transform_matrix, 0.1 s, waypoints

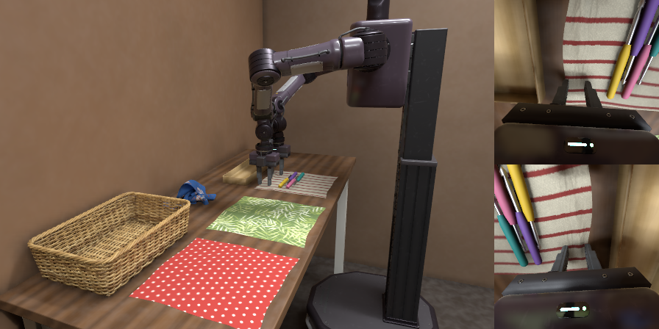R 421 -76 13, 0 0 -100, 100 -8 0, 31. L 434 64 13, 0 0 -100, -100 7 0, 30. Base. Camera 49 1356 489, 32 -90 -29, -95 -33 -3
right matrix: 0.077 0.997 -0.001 0.421 0.997 -0.077 -0.001 -0.076 -0.001 -0.001 -1.000 0.013; gripper: 0.031
left matrix: -0.074 -0.997 0.004 0.434 -0.997 0.074 -0.002 0.064 0.002 -0.004 -1.000 0.013; gripper: 0.030
base: 0.000 0.000 0.000

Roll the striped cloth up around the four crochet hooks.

right matrix: 0.077 0.997 -0.007 0.419 0.997 -0.077 -0.002 -0.075 -0.002 -0.007 -1.000 0.011; gripper: 0.024
left matrix: -0.061 -0.998 -0.003 0.433 -0.998 0.061 -0.004 0.064 0.004 0.002 -1.000 0.011; gripper: 0.023
base: -0.001 0.000 0.000
